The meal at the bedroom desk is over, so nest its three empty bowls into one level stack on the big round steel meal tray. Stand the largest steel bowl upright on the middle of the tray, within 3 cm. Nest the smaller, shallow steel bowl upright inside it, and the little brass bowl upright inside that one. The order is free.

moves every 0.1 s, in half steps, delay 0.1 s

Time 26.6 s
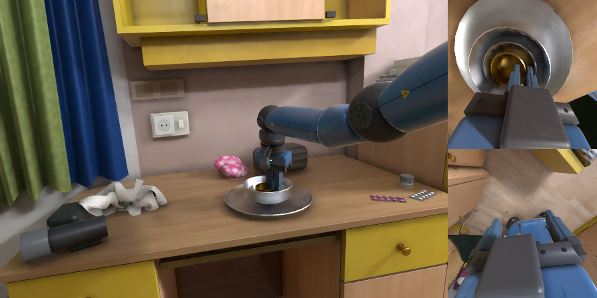C513 R708582357500600500581500441094e693538280 L534576443506597522581508442014e562513357

L501430498
L500448500
L500476500
hold
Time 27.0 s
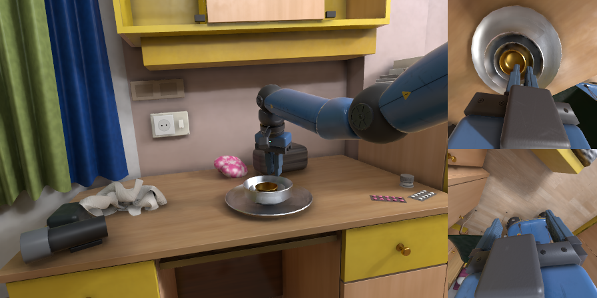C513 R708582357500600500581500441094e693538280 L534563443506597522581508442014e563513357

hold
L507488482500500500540
L514470463500500500540
L520458447500500500540
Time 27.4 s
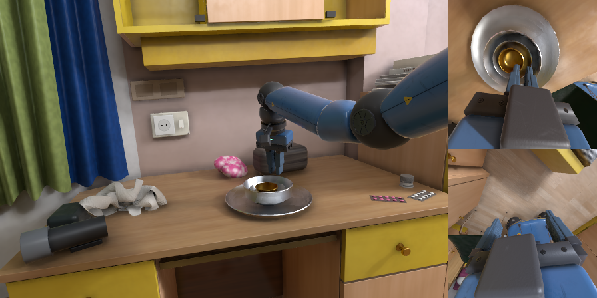C513 R708582357500600500581500441094e693538280 L535562441506597522581508442014e563515356

L523452436500500500540
L521458442498500499540
L515470458498500499533
L508484478
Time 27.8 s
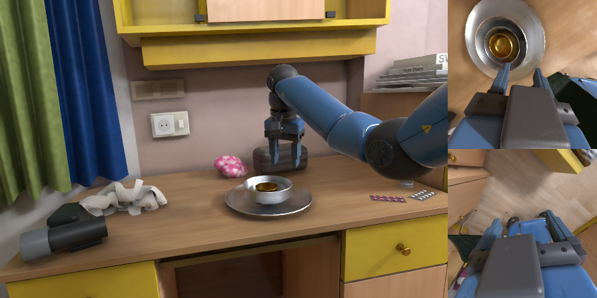C513 R708582357500600500581500441094e693538280 L540552429506597522581508442059e566526349

L503496493
hold
hold
hold
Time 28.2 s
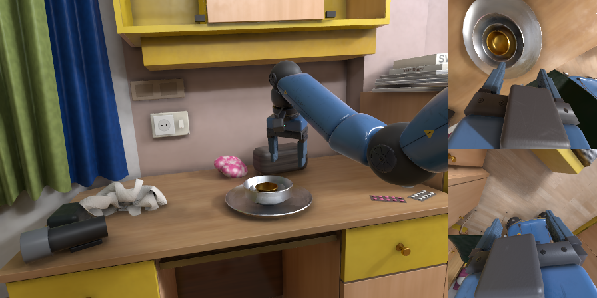C513 R708582357500600500581500441094e693538280 L541551427506598521581508442070e566528348

hold
hold
hold
hold
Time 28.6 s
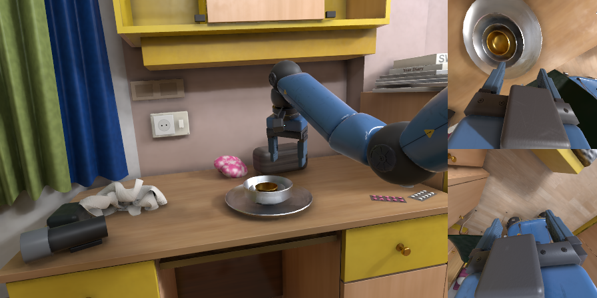C513 R708582357500600500581500441094e693538280 L541551427506598521581508442070e566528348

hold
hold
hold
hold
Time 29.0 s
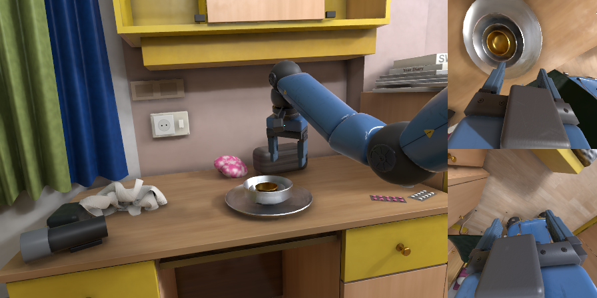C513 R708582357500600500581500441094e693538280 L541551427506598521581508442070e566528348

done
